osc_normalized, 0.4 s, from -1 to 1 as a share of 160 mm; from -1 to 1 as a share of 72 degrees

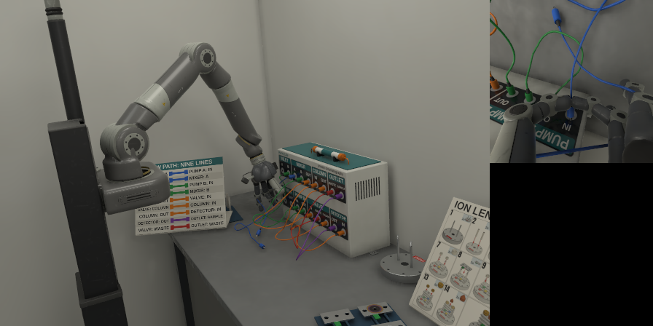R 613 119 82, 21 -27 -94, -7 95 -29, 0, tips 0 -11 158, 30 95 176, 0 9 160, -30 82 181. Base. Camera -117 -1414 689, 36 90 -25, 91 -39 -11

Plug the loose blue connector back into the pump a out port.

[-0.074, -0.038, -0.013, -0.005, 0.046, -0.029, 1.00, 0.000, 0.000, 0.000, 0.000, 0.000, 0.000, 0.000, 0.000, 0.000, 0.000, 0.000, 0.000, 0.000, 0.000, 0.000]
